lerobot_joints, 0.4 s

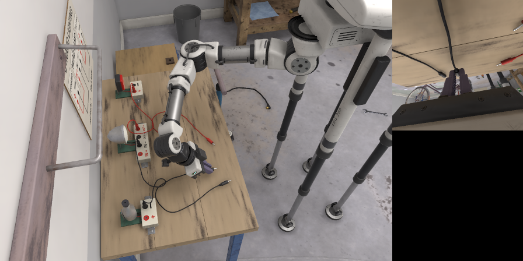R joints 26 83 -98 97 115 -96 69, 593 199 39, -57 -3 -82, 5 -100 0, 10. Torso joints 617. Camera 717 757 992, -9 -61 -79, -98 18 -2
{"j1.pos": 25.9, "j2.pos": 83.3, "j3.pos": -97.9, "j4.pos": 97.1, "j5.pos": 114.7, "j6.pos": -95.7, "j7.pos": 68.8, "grip.pos": 9, "t1.pos": 617.2}

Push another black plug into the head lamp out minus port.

{"j1.pos": 38.9, "j2.pos": 93.7, "j3.pos": -95.2, "j4.pos": 112.3, "j5.pos": 99.6, "j6.pos": -87.1, "j7.pos": 70.3, "grip.pos": 0, "t1.pos": 614.1}
